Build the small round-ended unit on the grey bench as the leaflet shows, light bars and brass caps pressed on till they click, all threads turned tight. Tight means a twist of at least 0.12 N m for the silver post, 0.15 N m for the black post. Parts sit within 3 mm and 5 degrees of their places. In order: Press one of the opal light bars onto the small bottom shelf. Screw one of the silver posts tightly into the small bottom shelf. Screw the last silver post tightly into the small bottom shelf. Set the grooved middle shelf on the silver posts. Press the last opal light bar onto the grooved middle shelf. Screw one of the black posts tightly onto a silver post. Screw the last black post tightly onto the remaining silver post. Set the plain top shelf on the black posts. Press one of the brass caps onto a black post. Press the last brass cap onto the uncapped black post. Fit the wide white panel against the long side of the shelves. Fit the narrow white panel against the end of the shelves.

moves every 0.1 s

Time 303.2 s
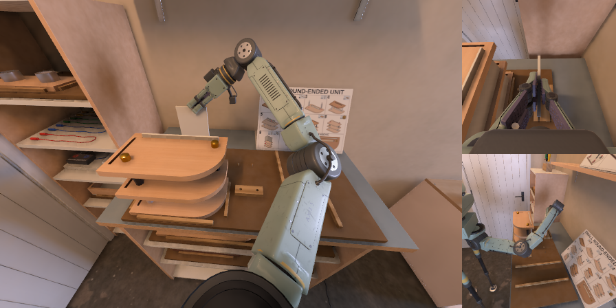C540 R468560389424565505509503600005e554572322 E505540

R511468496500512500500e513478486
R520461492501520500500
R527455488502528500500
R531453487502533499500
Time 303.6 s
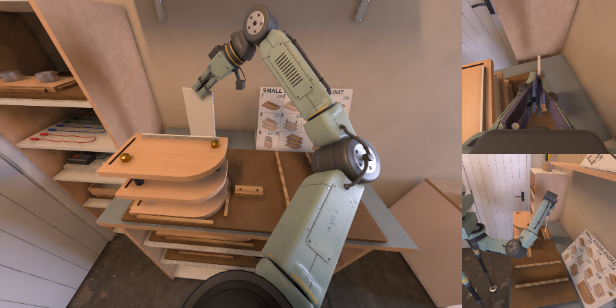C540 R477543385430565531542501591005e562561312 E505540

R530455489501534499500e521456457
R527458492500535500500e511460465
R525461494500537500500e500473482
R523466497500537500500e490482499
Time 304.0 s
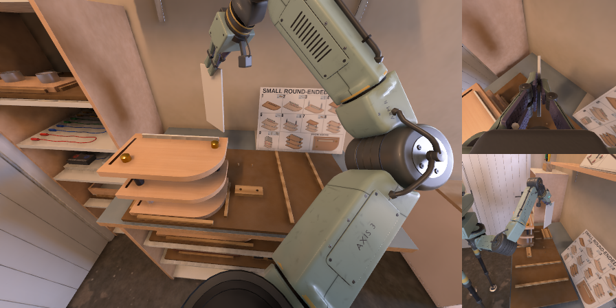C540 R489525382457565563582500557005e568546299 E505540

R522468498500538500500e483484508
R521469498500538500500e477479509
R521469498500538500500e473473506
R516476498500530500500
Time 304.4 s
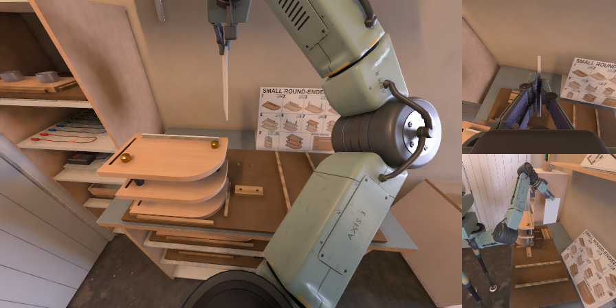C540 R498512381495565576600500506005e559537301 E505540

R512483499501521500500
R506493500500511500500
R502498500
hold
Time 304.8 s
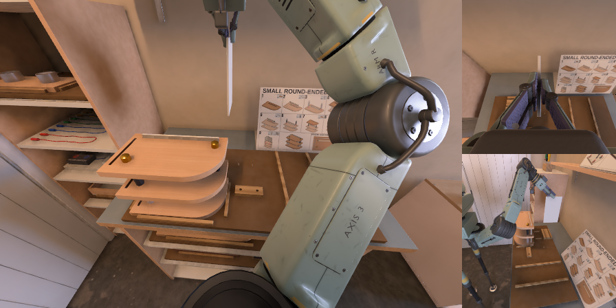C540 R500509381506565576600500492005e554530300 E505540

R500500500
hold
hold
R500501501
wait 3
B499501500
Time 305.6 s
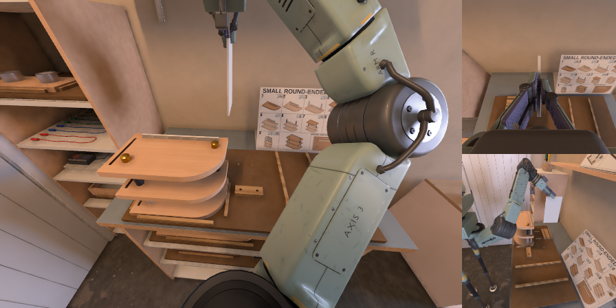C540 R500510381506565576600500492005e554531300 E505540

B496505500
B492510500
R498499499 B487516500
B483522500
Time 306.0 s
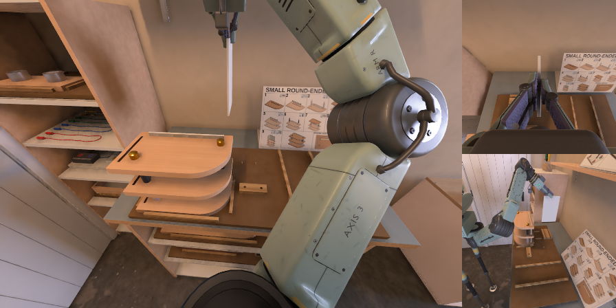C540 R500510381506565576600500492005e554531300 E505540

B479527500
B476530500
B474533500
B471537499
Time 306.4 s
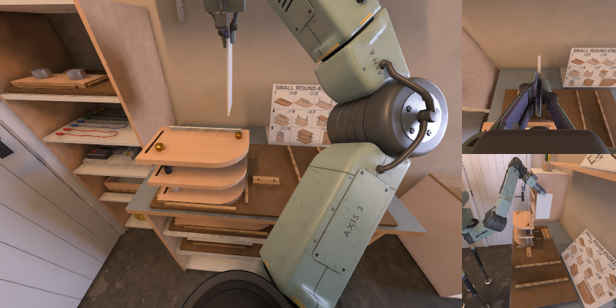C540 R500510381506565576600500492005e556531301 E505540

B469540499
B467542500
R499499499 B467542500
B467542500
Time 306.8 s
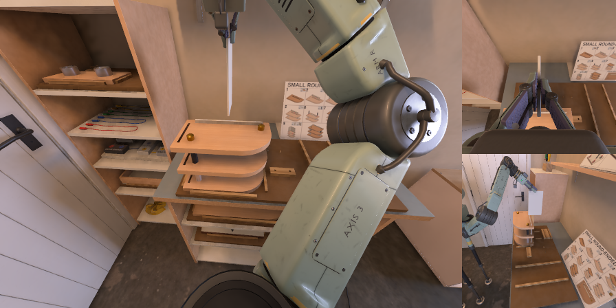C540 R500510381506565576600500492005e556531302 E505540

B468542500
B468541500
B469539500
B471537500
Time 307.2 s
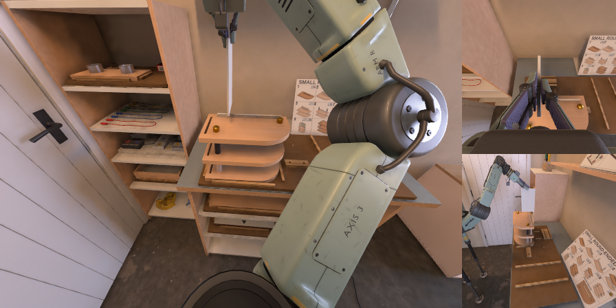C540 R500510381506565576600500492005e556531301 E505540

B474534500
B477530499
B480525499
B484520500
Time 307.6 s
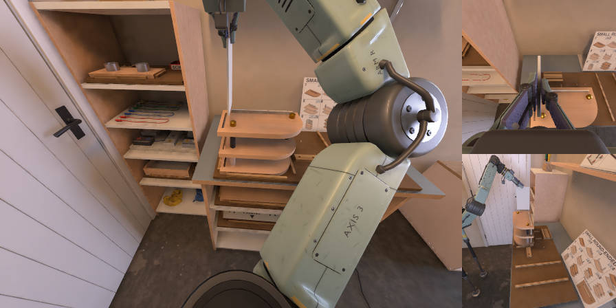C540 R500510381506565576600500492005e554531300 E505540

B488515500
B493509500
hold
hold
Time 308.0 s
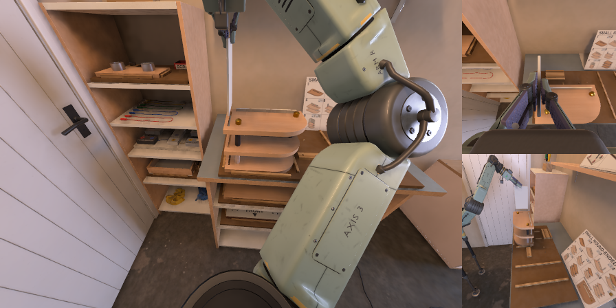C540 R500510381506565576600500492005e554531300 E505540

hold
hold
hold
R499506499
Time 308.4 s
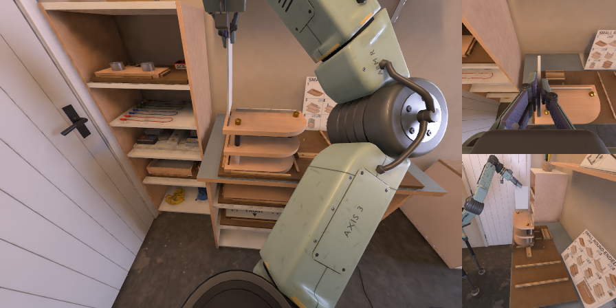C540 R500510381506565576600500492005e554531300 E505540

R499513499
R499515499501499500500
R499514498
R499509498
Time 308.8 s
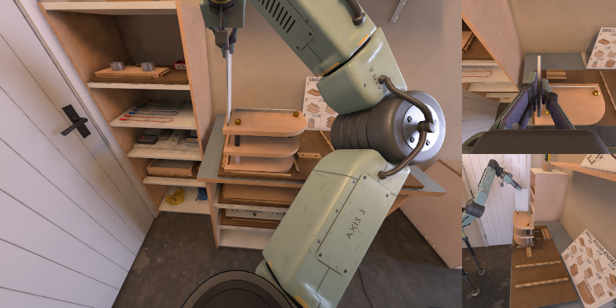C540 R500516380505564576600500493005e557535301 E505540

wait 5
R500499500
hold
R500499500
hold
hold
hold
R501501500
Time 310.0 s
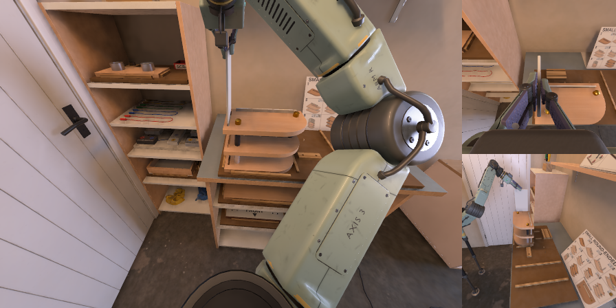C540 R500516380505564576600500493005e557535301 E505540

R501502500500500499500
R500503500
R500504500
R500505500
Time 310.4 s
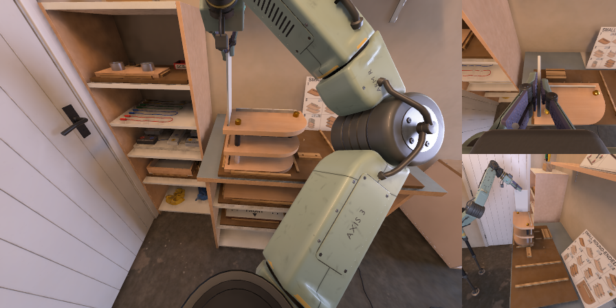C540 R500517380506564576600499493005e558535301 E505540

R500505500
R500504500
R500504500
R500503500
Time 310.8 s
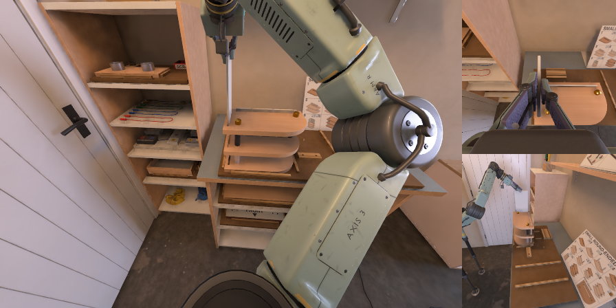C540 R500520380506564576600500493005e559537301 E505540

R500502500
hold
hold
hold
